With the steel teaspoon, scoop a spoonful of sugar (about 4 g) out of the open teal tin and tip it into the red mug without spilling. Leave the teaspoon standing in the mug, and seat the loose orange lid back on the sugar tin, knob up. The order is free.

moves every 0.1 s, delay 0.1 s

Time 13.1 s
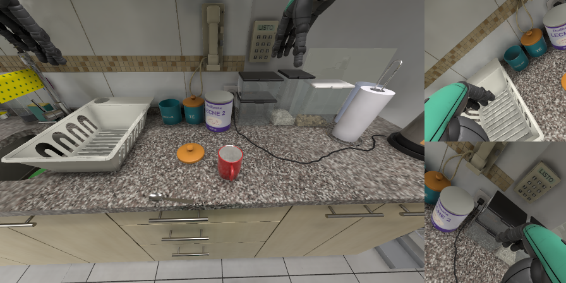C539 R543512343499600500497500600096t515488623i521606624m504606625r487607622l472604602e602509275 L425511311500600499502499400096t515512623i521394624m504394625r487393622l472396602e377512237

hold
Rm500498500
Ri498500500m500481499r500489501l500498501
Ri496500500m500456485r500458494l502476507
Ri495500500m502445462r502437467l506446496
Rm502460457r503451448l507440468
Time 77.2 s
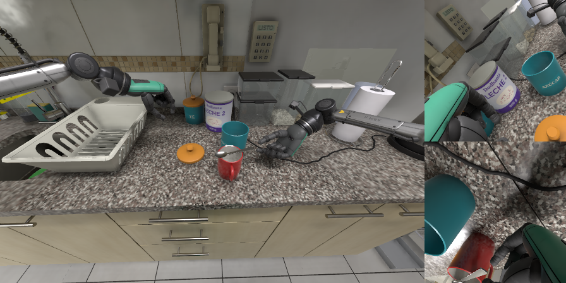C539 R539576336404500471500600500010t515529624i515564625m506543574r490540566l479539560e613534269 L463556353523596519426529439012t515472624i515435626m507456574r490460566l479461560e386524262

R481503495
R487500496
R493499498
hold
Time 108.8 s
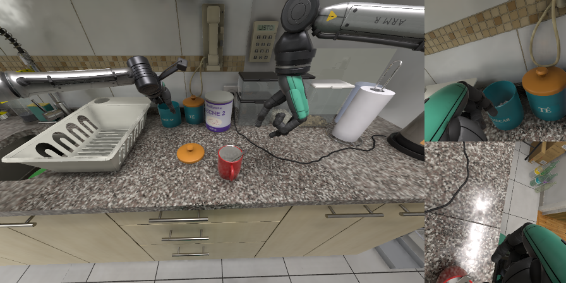C539 R535550324453588512580548464018t515524624i515570625m507544574r490540566l479539559e601505274 L461560374521592534549520415030t515484624i515422625m506457574r490460566l478461560e402516277

L531524451499486481500e498509501
L527529458500488484500e502510504
L521531467500490487500e502513505
L512528481499494492500e503511505
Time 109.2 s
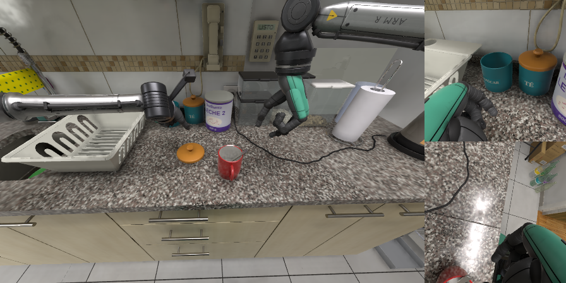C539 R535550324453588512580548464018t515524624i515570625m507544574r490540566l479539559e601505274 L475569354536584540569505428030t515484624i515422625m506457574r490460566l478461560e400519277

L505522493
L501513499
L500504500
hold
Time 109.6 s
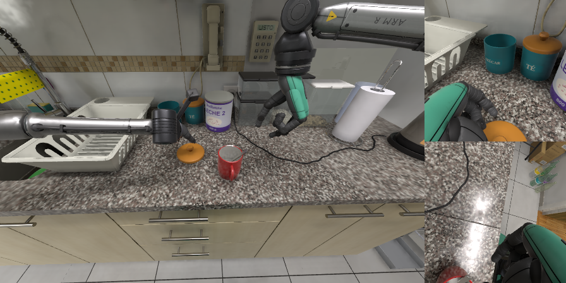C539 R535550324453588512580548464018t515524624i515570625m507544574r490540566l479539559e601505274 L478578349540582542573500431030t515484624i515422625m506457574r490460566l478461560e401523278

hold
hold
hold
hold
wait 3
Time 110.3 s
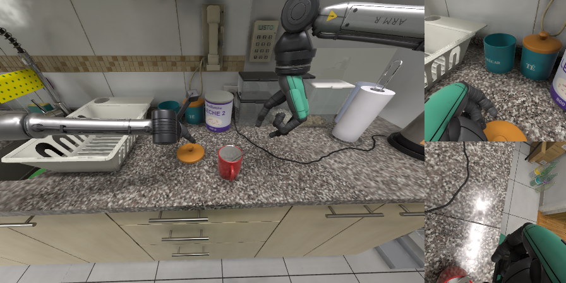C539 R535550324453588512580548464018t515524624i515570625m507544574r490540566l479539559e601505274 L478578349540582541573500431030t515484624i515422625m506457574r490460566l478461560e401523278

L501509500
L502518500
L502524499
L501523500
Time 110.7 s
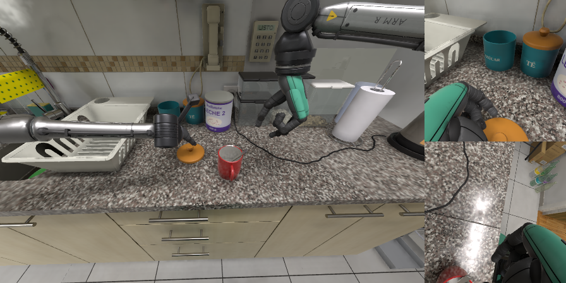C539 R535550324453588512580548464018t515524624i515570625m507544574r490540566l479539559e601505274 L478582349540582541573500431030t515484624i515422625m506457574r490460566l478461560e402525279

L500520500
L500516500e502504502
L500509499
hold
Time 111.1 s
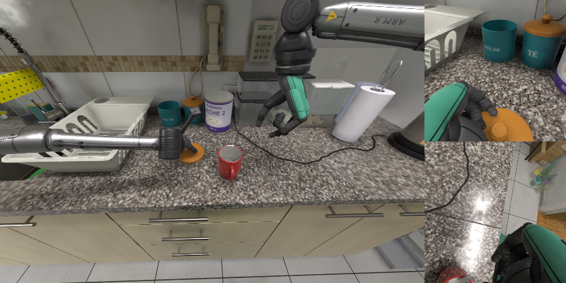C539 R535550324453588512580548464018t515524624i515570625m507544574r490540566l479539559e601505274 L478590349540582541573500431030t515484624i515422625m506457574r490460566l478461560e403529280

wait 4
L500499500
hold
Lt500496500i500504500
Lt500495500i500505500
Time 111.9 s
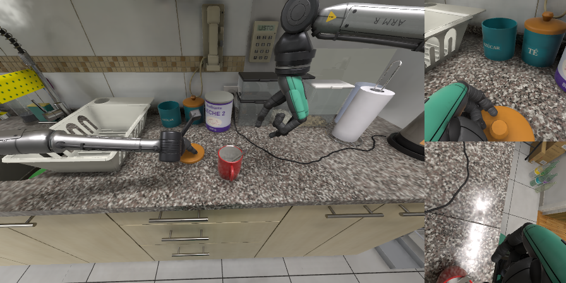C539 R535551324453588512580548464018t515524624i515570625m507544574r490540566l479539559e601505274 L478591349540582541573500431030t515484624i515422625m506457574r490460566l478461560e403529280

Lt500495500
Lt500496500i500505500
Lt500496500
Li500504500
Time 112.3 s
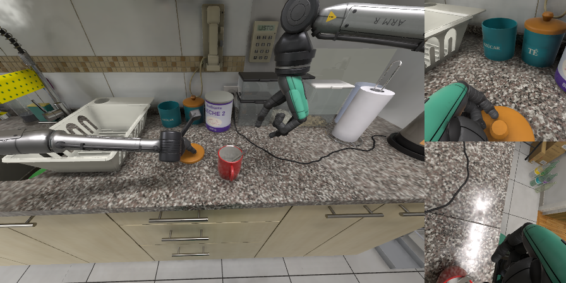C539 R535551324453588512580548464018t515524624i515570625m507544574r490540566l479539559e601505274 L478591349540582541573500431021t515479624i515428625m506457574r490460566l478461560e403529280

Lt500496500i500505500
Lt500496500
Lt500496500i500505500
Lt500496500i500505500
Lt500496499i500505499
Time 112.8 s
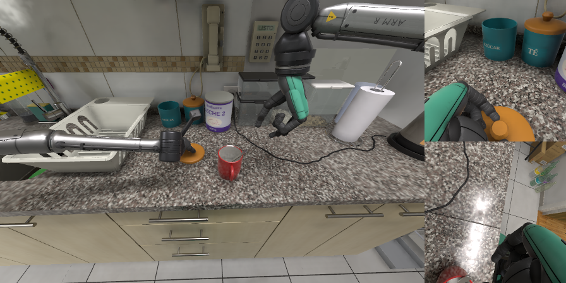C539 R535551324453588512580548464018t515524624i515570625m507544574r490540566l479539559e601505274 L478591349540582541573500431014t515474624i516433626m506457574r490460566l478461560e403529280

Lt501488497i501513496m500500498r500500497l501500498
Lt502480494i503520493m501500497
Lt502479493i503520493m501500497r500500497l501500497
Lm500500497r500500497l501500497
Lt501486496i502513496m500500497r500500497
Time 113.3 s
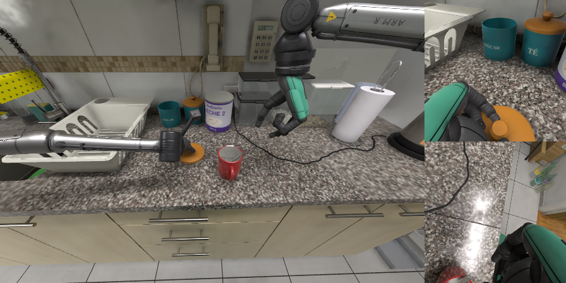C539 R535551324453588512580548464018t515524624i515570625m507544574r490540566l479539559e601505274 L478591349540582541573500431012t515472624i516435625m507457571r490460563l479461558e403529280

Lt500491498i501509498m500500497r500500497l500500498
Lm500500497r500500497l500500498
Lm500500497l500499498
Lt501491498m500500497r500499498l500499498
hold
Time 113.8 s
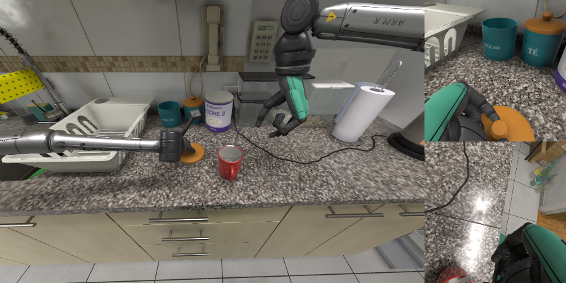C539 R535551324453588512580548464018t515524624i515570625m507544574r490540566l479539559e601505274 L478591349540582541573500431012t515473624i515434625m507456565r490460558l479460553e403529280

Lm500499498r500499498l500499498
hold
hold
Lm500499499r499498499l500499499
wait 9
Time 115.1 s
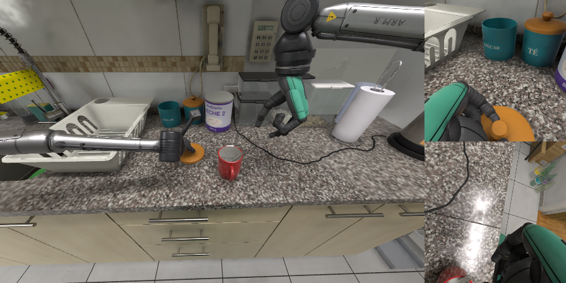C539 R535551324453588512580548464018t515524624i515570625m507544574r490540566l479539559e601505274 L478591349540582541573500431013t515473624i515434625m507455563r490457556l478458551e403529280

hold
L500487500
L499473501
L496460506t501489498i502511497
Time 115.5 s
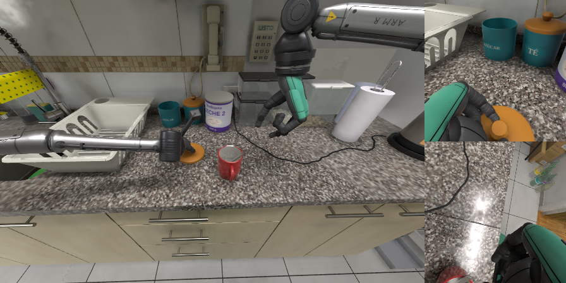C539 R535551324453588512580548464018t515524624i515570625m507544574r490540566l479539559e601505274 L478590349540582541573500431013t515473624i515434625m507455563r490457556l478458551e403529280

L491455513t501490498i502510498e493482492
L482462527i502511497e495484493
L475473539t501487497i502513497e496491495
L471480545t501485496i502515496e498497498
